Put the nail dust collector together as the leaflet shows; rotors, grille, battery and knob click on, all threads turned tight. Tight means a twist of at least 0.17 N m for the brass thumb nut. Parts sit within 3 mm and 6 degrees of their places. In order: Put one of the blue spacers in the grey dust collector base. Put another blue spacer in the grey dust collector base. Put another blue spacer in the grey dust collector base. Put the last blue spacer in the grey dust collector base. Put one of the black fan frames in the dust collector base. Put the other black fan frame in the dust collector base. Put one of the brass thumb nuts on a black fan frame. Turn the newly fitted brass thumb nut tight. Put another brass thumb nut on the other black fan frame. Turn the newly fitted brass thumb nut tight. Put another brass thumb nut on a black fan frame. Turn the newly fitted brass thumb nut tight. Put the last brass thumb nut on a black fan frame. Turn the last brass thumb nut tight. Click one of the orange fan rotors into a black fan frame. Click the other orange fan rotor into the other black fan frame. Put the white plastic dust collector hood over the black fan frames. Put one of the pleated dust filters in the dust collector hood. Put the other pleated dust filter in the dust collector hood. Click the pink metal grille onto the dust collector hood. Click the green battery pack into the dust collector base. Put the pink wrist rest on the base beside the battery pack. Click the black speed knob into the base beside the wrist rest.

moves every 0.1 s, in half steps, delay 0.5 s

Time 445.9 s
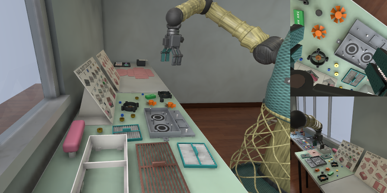C521 R541535481501600500536500407112e607448577

hold
B500500504
B500500513
R500500498 B500500527
R501500494 B500500540
B500500551
R500498496 B500500560
R500498496 B500500567
B500500572
B500500575
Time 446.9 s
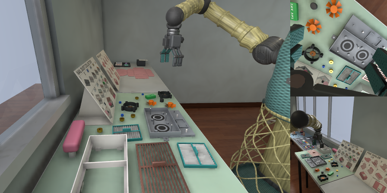C521 R539535467501600500542499409112e598448568

B500500575
B500500572
B500500567
B500500559
B500500549
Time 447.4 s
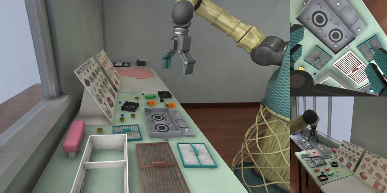C521 R541535420501600500564500423112e572447532

B500500538
R500500502 B500500525
R500500504 B500500511
R499498506 B505500503
R500498504 B516500500
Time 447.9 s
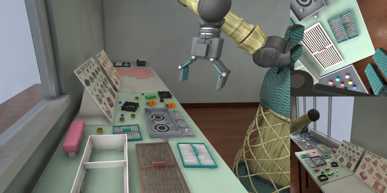C521 R553535378501600501580500440112e557447495

B529500499
B541500499
B550500499
B557500499
B561500500
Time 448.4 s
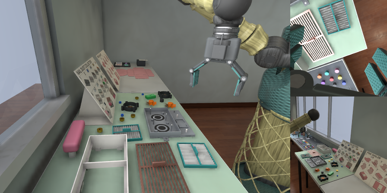C521 R555534369500600500583500444112e553448485

B562500500
B560500500
B556500500
B548500500
B537500500
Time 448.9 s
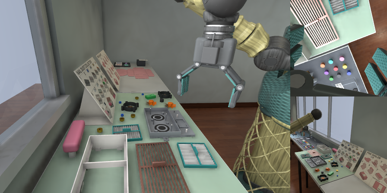C521 R541535349501600500583500444112e542448468

B525500500
B512500500
B503500496
B500500488
B500500477
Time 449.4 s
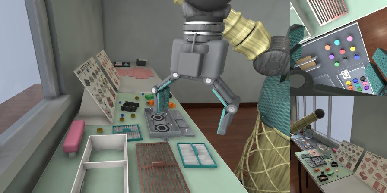C521 R524535324501600501583500444112e525448443

B499500466
R500500502 B499500456
R501498504 B500500448
R502498502 B500500440
R500500500 B500500434
